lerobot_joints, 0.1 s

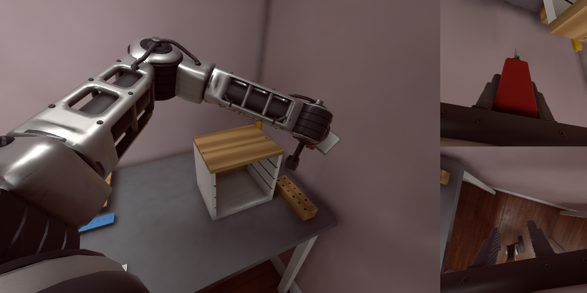R joints 85 68 -69 134 85 -96 -116, 369 -241 1092, 30 1 -96, 1 -100 -1, 45. L joints 104 31 -113 99 40 -62 71, 619 132 1080, 82 6 -56, 15 94 30, 42. Torso joints 470. Base. Head 39 35. Camera 109 55 1360, 64 51 -58, 63 -78 0
{"right_j1.pos": 85.4, "right_j2.pos": 68.1, "right_j3.pos": -68.5, "right_j4.pos": 133.8, "right_j5.pos": 85.2, "right_j6.pos": -95.8, "right_j7.pos": -116.4, "right_grip.pos": 41, "left_j1.pos": 104.1, "left_j2.pos": 31.0, "left_j3.pos": -113.3, "left_j4.pos": 99.0, "left_j5.pos": 40.2, "left_j6.pos": -62.4, "left_j7.pos": 71.1, "left_grip.pos": 38, "t1.pos": 470.2, "forward.pos": 0.0, "left.pos": 0.0, "turn_left.pos": 0.0, "pan.pos": 38.9, "tilt.pos": 35.1}

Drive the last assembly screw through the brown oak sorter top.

{"right_j1.pos": 85.4, "right_j2.pos": 67.8, "right_j3.pos": -68.7, "right_j4.pos": 133.9, "right_j5.pos": 84.9, "right_j6.pos": -96.2, "right_j7.pos": -115.8, "right_grip.pos": 41, "left_j1.pos": 103.1, "left_j2.pos": 22.9, "left_j3.pos": -110.6, "left_j4.pos": 84.8, "left_j5.pos": 61.8, "left_j6.pos": -63.0, "left_j7.pos": 55.6, "left_grip.pos": 29, "t1.pos": 470.4, "forward.pos": 0.0, "left.pos": 0.0, "turn_left.pos": 0.0, "pan.pos": 38.8, "tilt.pos": 35.1}
